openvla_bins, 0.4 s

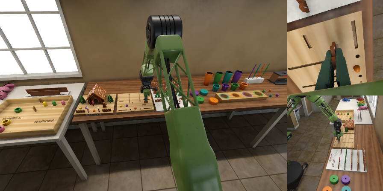R 20 46 1119, 0 80 60, 11 59 -80, 7. Base. Camera 757, 0 -80 -60

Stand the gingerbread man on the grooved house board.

117 137 131 128 128 128 0 128 128 128
